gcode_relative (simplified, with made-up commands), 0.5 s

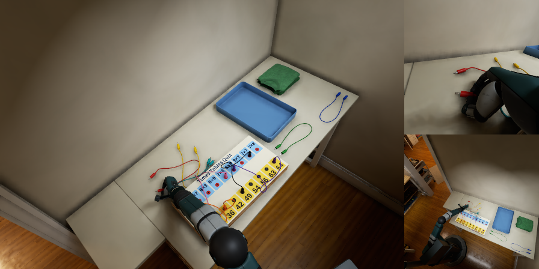R 178 -721 -3, 49 -28 -83, -50 -86 0, 3, tips 18 34 107, 18 61 108, 6 43 74. Base. Camera 185 -127 1098, -23 -57 -79, -88 46 -8

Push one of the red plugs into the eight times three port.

G91 G1 X0.1 Y0.2 Z6.7 A-0.2 B0.1 C0.0 S0.5
M100 (thumb) 2.2 15.8 -10.0
M100 (index) 3.5 -15.3 -10.1
M100 (middle) 0.1 -0.2 -3.3
